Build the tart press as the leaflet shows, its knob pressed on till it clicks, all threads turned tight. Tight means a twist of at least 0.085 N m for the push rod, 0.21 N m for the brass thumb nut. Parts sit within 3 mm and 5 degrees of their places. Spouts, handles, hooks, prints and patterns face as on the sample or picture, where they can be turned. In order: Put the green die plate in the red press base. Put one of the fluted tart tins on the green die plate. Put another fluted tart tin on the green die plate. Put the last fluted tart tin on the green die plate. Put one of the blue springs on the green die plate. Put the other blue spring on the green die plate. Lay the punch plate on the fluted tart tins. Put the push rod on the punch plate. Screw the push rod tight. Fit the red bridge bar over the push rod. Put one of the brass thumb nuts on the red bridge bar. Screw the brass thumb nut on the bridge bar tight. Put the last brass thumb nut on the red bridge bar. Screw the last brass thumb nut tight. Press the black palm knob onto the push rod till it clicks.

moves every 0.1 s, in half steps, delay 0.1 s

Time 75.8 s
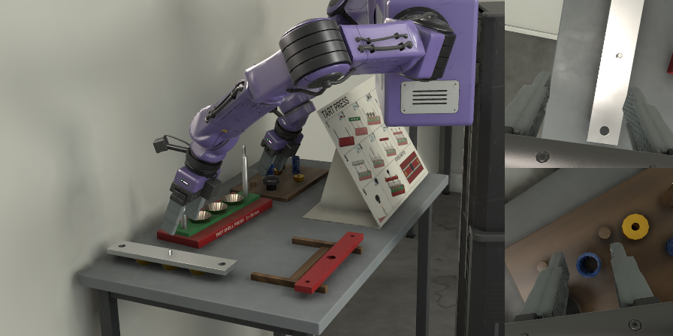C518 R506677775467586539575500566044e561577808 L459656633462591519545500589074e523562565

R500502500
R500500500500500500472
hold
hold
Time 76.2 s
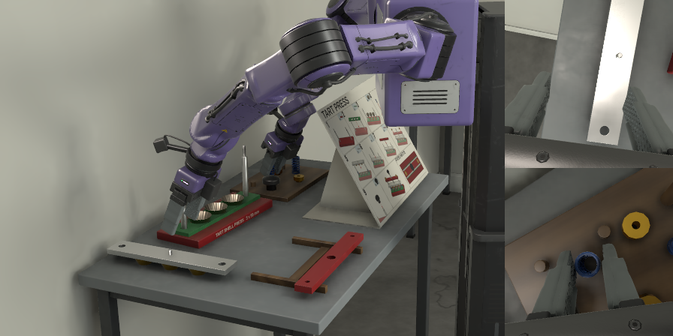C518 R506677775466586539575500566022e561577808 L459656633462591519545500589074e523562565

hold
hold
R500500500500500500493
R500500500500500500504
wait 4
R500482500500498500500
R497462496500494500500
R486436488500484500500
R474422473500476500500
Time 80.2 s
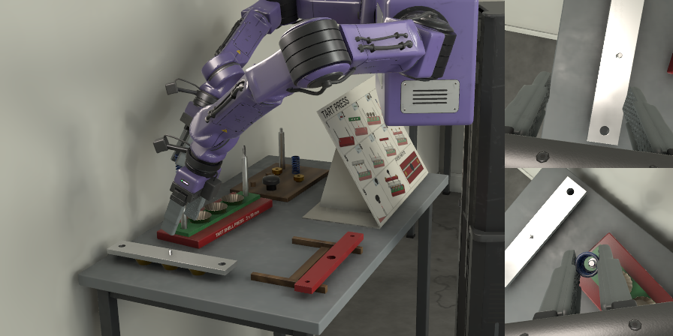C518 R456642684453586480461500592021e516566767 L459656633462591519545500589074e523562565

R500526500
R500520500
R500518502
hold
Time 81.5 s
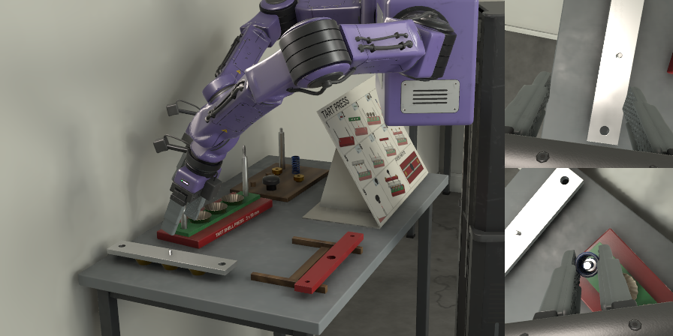C518 R456654684453586480461500592021e515573765 L459656633462591519545500589074e523562565

R500572500
R502568502
R502562500
R500548500
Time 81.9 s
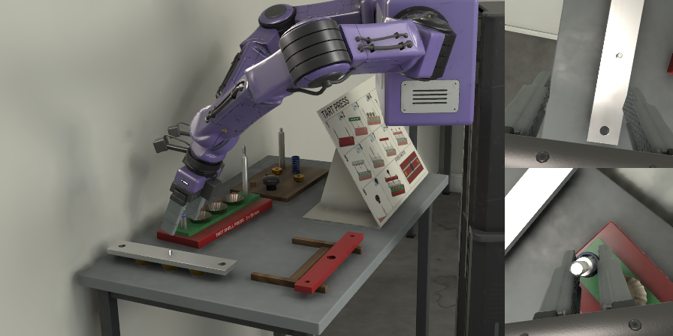C518 R456667684453586480461500592021e515580762 L459656633462591519545500589074e523562565

R500534500500500500518
hold
hold
hold
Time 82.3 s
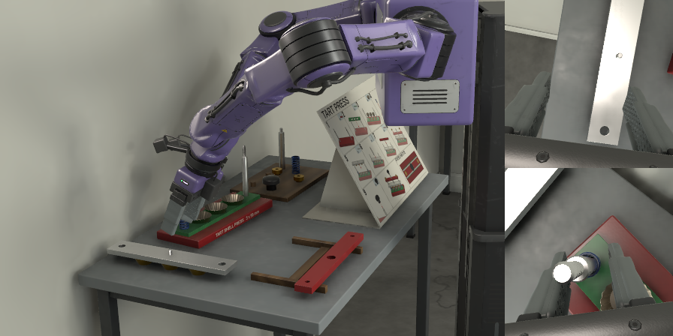C518 R456672684453586480461500592039e515584760 L459656633462591519545500589074e523562565

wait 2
R500484500
R500468500
R502452502
R511450507500504500500
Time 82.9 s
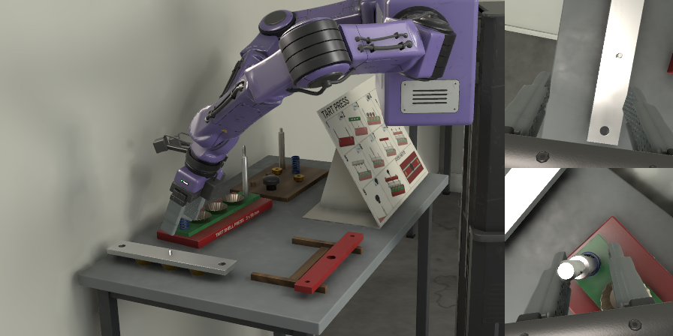C518 R456670684453586480461500592039e515583761 L459656633462591519545500589074e523562565

R531456518500510498500
R553464533500520498500
R582470554500530498500
R602472571499540496500
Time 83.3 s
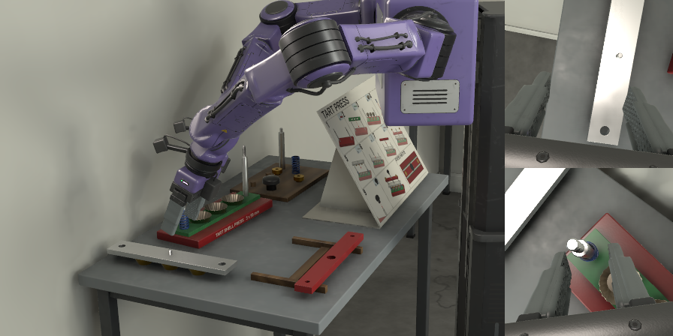C518 R460662687452586482466500594039e516577766 L459656633462591519545500589074e523562565

R615472587501548496500
R616474597501554496500
R610476610503560496500
R603478619503564496504
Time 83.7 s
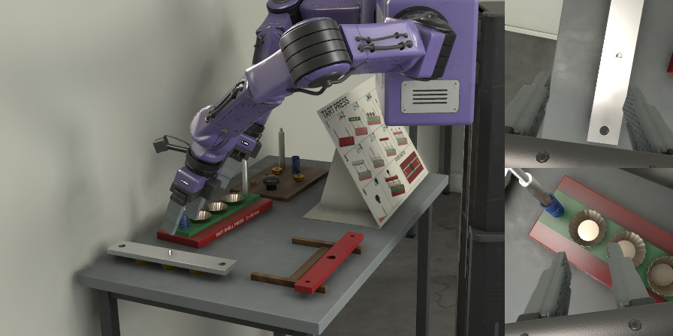C518 R479657701451587495491501600039e521572777 L459656633462591519545500589074e523562565

R594484631505568495500
R587490638507570493500
R578496643507572493500
R572504646505572493500
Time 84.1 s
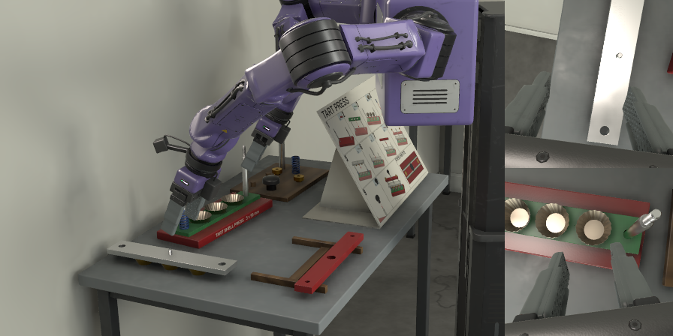C518 R495654722455588515530499596043e530569789 L459656633462591519545500589074e523562565

R566512648503572494500
R562520649501570494500
R558524650501566496500
R556528650500564500500
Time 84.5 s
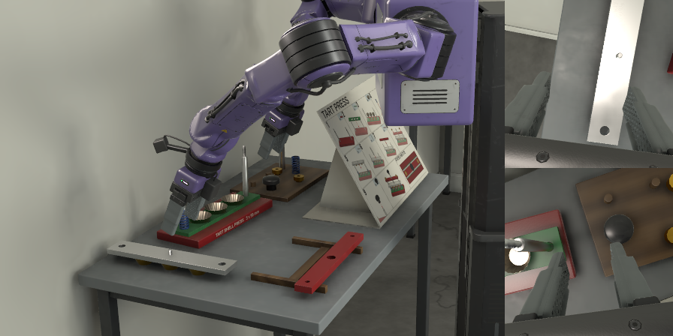C518 R507655747469589533566496575043e545569801 L459656633462591519545500589074e523562565

R554530648501560504500
R552530644501556506500
R551530636501550506500
R545528623501546506500
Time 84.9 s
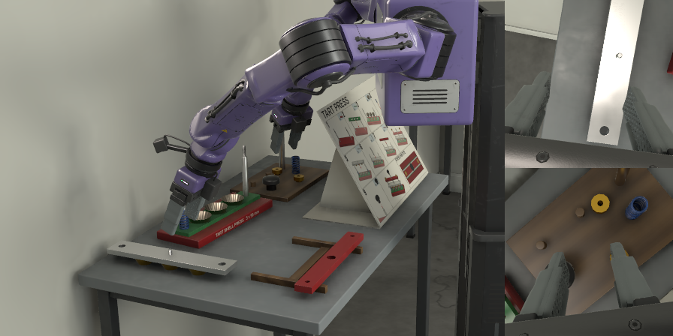C518 R516660772481589541588497547043e569572811 L459656633462591519545500589074e523562565

R537524598503536504500
R527518569502526502500
R515510538502514502500
R506504517
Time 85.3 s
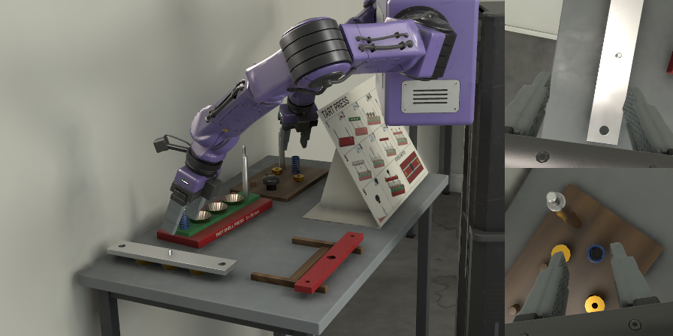C518 R523664790489589545597500525043e587575812 L460656633462591519545500589074e523562565

hold
hold
hold
R500516498
R499534494
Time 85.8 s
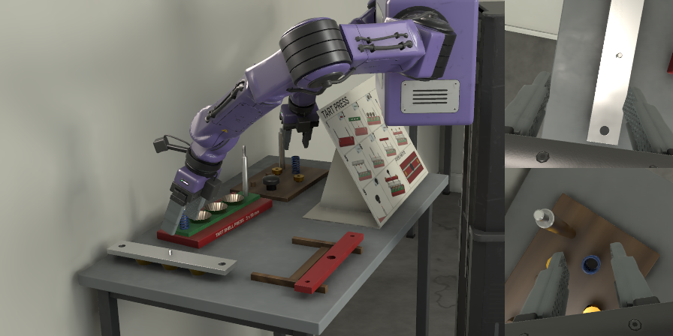C518 R524665793489588546597500523043e588576812 L459656633462591519545500589074e523562565

R497550494
R497556496
R498550498
R502540498
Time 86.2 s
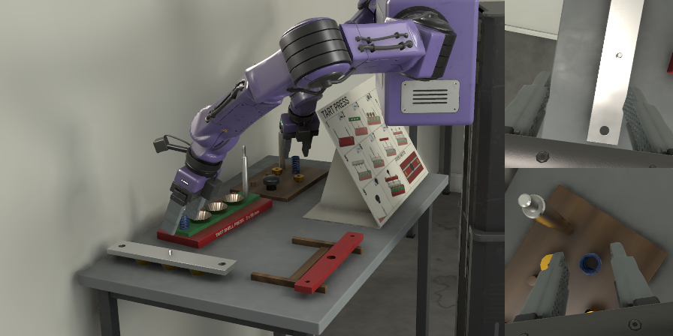C518 R524671792489588546597500522043e581575812 L459656633462591519545500589074e523562565

R502522500
R502510500
hold
R500500500498500500472
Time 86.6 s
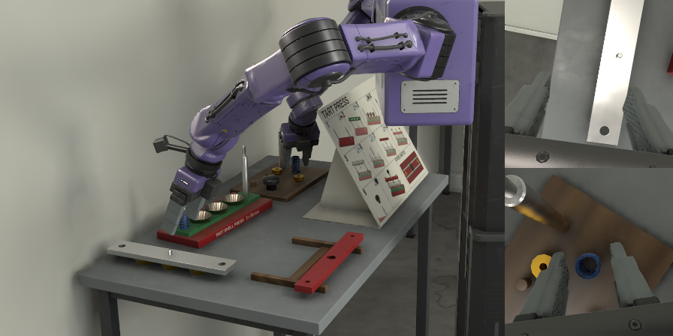C518 R524677792489588546597500522043e576575812 L459656633462591519545500589074e523562565

hold
hold
hold
hold
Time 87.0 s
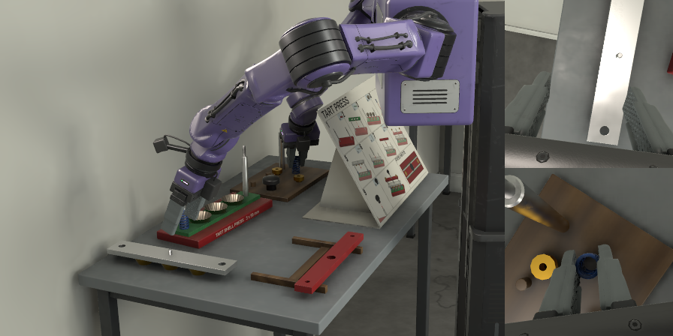C518 R524677792489589545597500522021e576575812 L459656633462591519545500589074e523562565

R500500498502500500493
R500500498502500500504
hold
hold
hold
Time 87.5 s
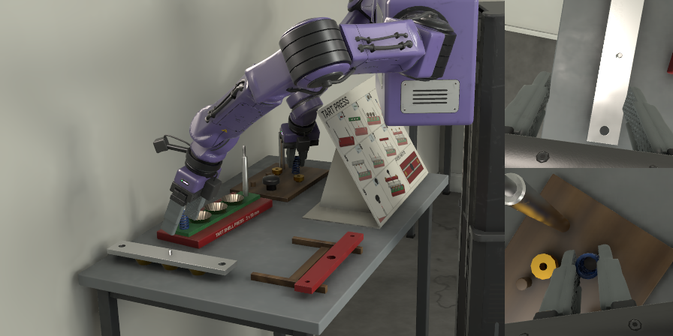C518 R523677792489588546597500522021e575575812 L459656633462591519545500589074e523562565

hold
R500484498500496500500
R495466495500492500500
R485448478500478500500
R472438457500462500500
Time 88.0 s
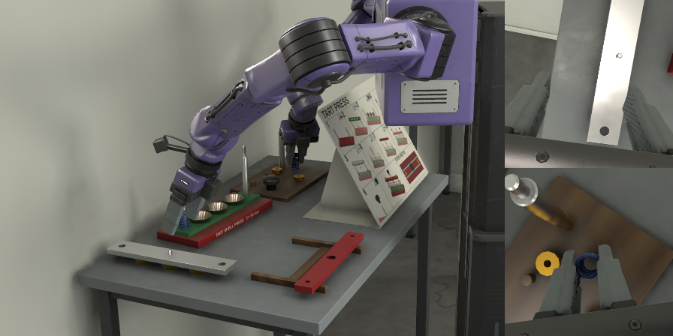C518 R523674791488588545597500525021e578575812 L459656633462591519545500589074e523562565

R454428431500444500500
R439420409500432500500
R431418394500424500500
R428420389500422500500e457484496 L500500500
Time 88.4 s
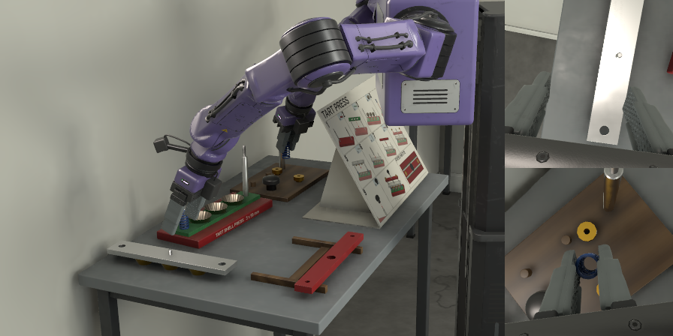C518 R515661779474588539583500556021e581574812 L459656633462591519545500589074e523562565

R428422385500420500500e449480493
R430424384500420500500e440476492
R430424382500420500500e431470485
R432428382498422500500
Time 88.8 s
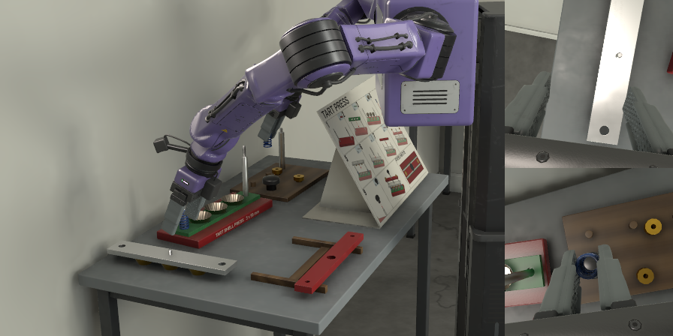C518 R503648759459588523547499588021e572571811 L460656633462591519545500589074e523562565

R437438389498428500500
R444452403498438500500
R458474427498452500500
R473492449498468500500
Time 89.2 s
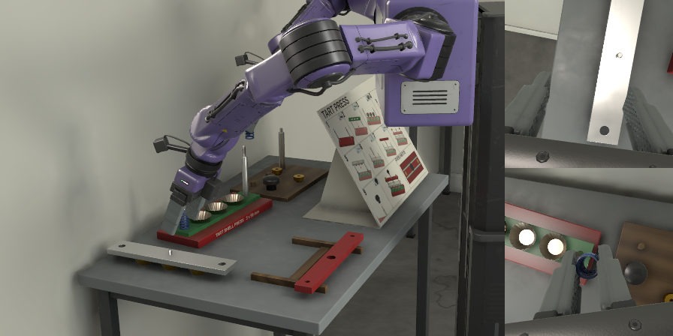C518 R492638740454589504507499600021e559564808 L459656633462591519545500589074e523562565

R484502474498482500500
R492504489
hold
hold
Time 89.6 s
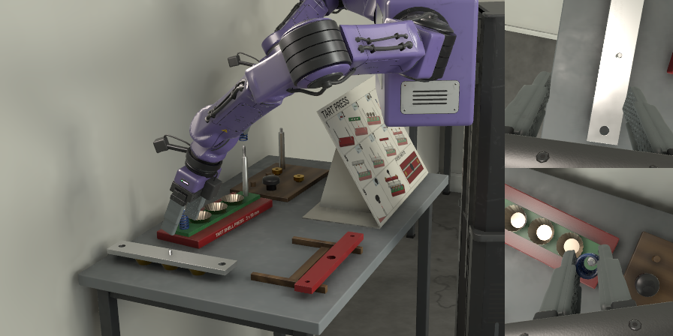C518 R489637736454589499496500600021e555563806 L459656633462591519545500589074e523562565

hold
R502514498
R504528497
R504540497
R502540500
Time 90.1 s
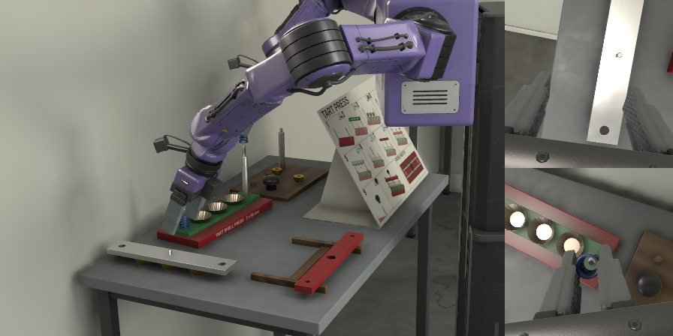C518 R489640735454589499496500600021e554563805 L460656633462591519545500589074e523562565

R500534500
R500528500
R500522500
R502518500
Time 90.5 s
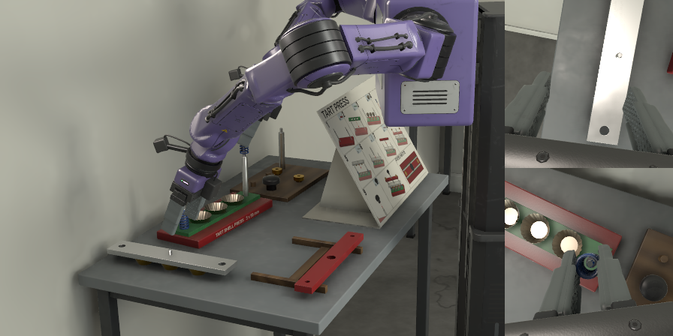C518 R489646735454589499496500600021e552565805 L459656633462591519545500589074e523562565

R502512500
hold
hold
hold
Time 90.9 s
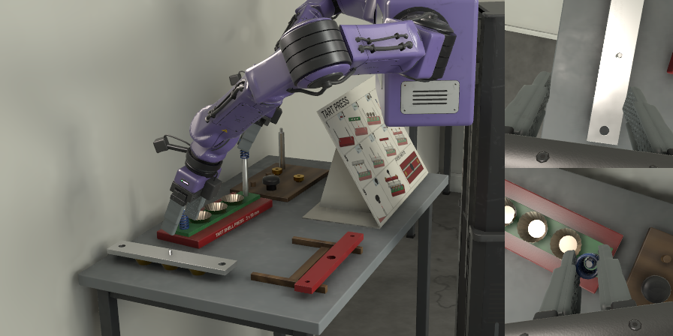C518 R490648735454589498496500600021e551566804 L459656633462591519545500589074e523562565

R500514500
R500532500
R500552500
R500564500
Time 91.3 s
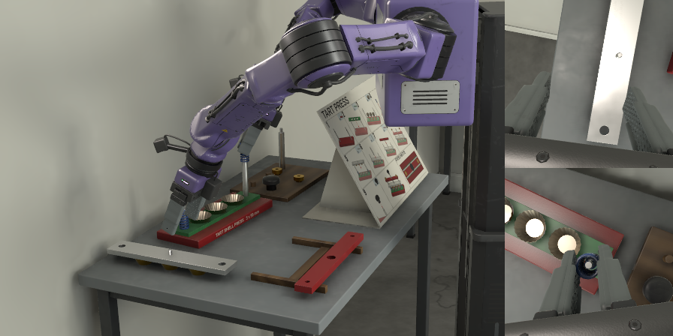C518 R490652735454589499497500600021e550567804 L460656633462591519545500589074e523562565

R500570500
R500572500
R500568500
R502560500
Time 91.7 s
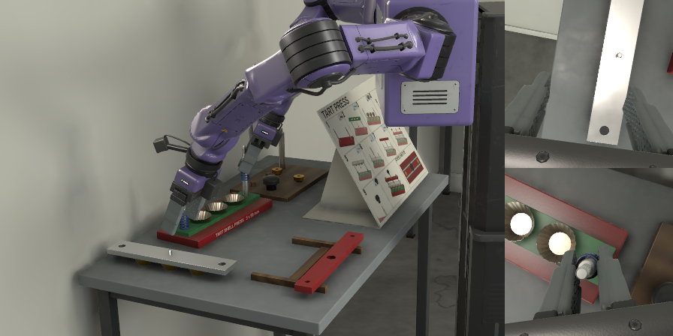C518 R490664735454589499496500600021e546571802 L459656633462591519545500589074e523562565

R502546500
R502534500500500502519
R500518500
hold
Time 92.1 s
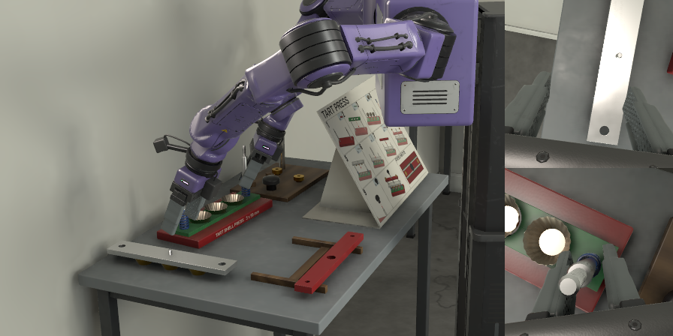C518 R490672735453588499497500600040e543576800 L459656633462591519545500589074e523562565

hold
R500500500
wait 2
R500482500 L494508513
R502464500 L486518528500500502500
R504450501500498498500 L476530548
